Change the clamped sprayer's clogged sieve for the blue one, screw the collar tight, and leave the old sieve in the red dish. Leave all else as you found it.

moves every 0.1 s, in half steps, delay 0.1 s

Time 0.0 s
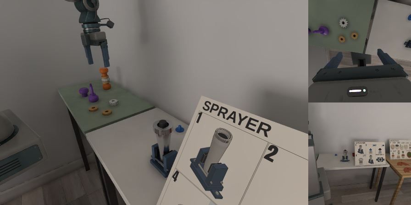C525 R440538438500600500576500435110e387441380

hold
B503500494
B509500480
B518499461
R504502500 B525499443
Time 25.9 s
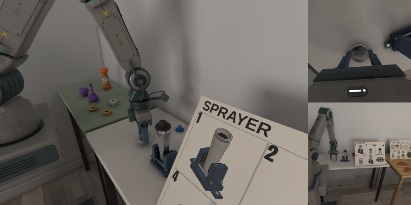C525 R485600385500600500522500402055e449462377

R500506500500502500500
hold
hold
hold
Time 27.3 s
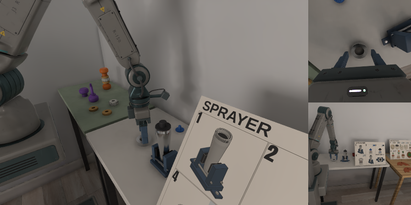C525 R486590384500600500517500401070e442456375

R525378459500516500500
R530382446500516500500
R538390434500514500500
R542398426500514500500
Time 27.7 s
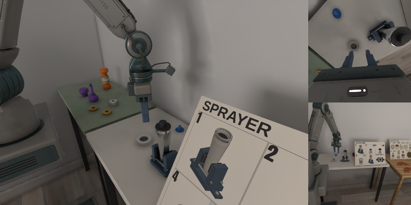C525 R492566374501600500506500400038e428447369

R545414419500514503500
R545434417500514503500e502502469
R544476428500512500500
R533512443500510500500
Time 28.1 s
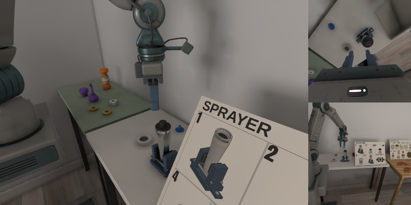C525 R501553357500600500496500400038e427447364

R519544469500508500500
R509556486500506500500
R502548496499504498500
R500532500
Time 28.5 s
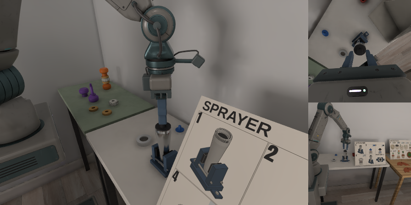C525 R503563354500600500492500400038e434451362

hold
hold
R500500500
R499500498
hold
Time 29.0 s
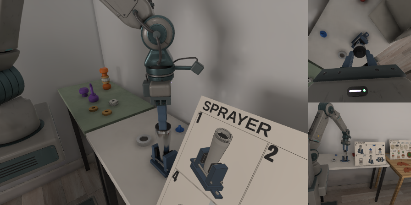C525 R503564354500600500492500400038e434451362

R500500500500502500474
R500500500
hold
hold
hold
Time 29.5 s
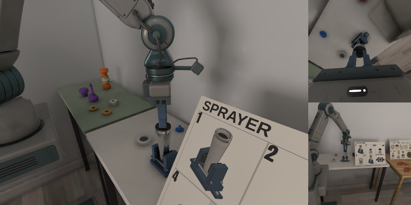C525 R503564354500600500491500400019e434451362

hold
R500482500500500500490
R498466501
R491456502
R476464505
R447486509501498502500
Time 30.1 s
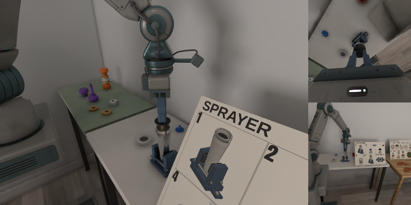C525 R501557354501600500491500400019e429448363

R419512515
R403544520
R405570520
R426600515
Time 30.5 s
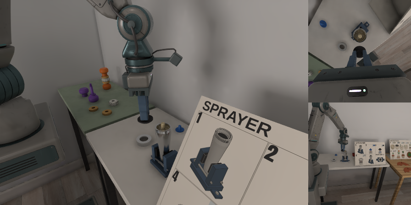C525 R484564358500600500492500400019e421445364

R452618509500498500500
R474624505
R488614504
R497592502
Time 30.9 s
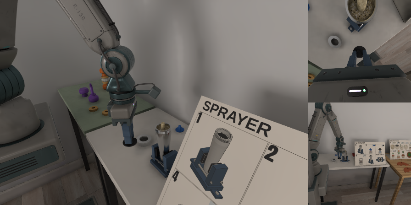C525 R477585359500600500493500400019e436452363

R498566501
R500540500
R500524500
hold
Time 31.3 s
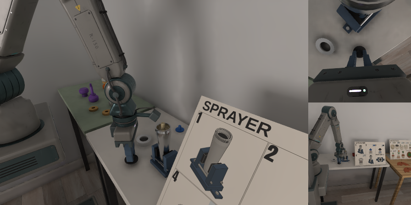C525 R477598359500600500493500400019e445458362

hold
R500500500
hold
hold
R500500500500500500513
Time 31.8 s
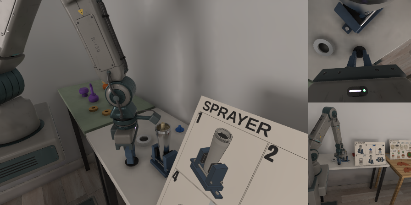C525 R477599359500600500493500400019e445459362

hold
hold
hold
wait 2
R500470500
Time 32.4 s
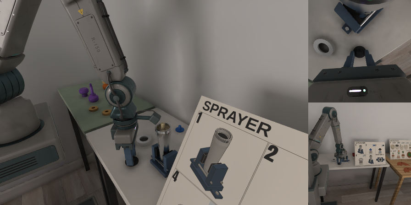C525 R477598359500600500493500400032e445459362

R502438499
R504402499
R512386496500500500497
R537382493498502501500
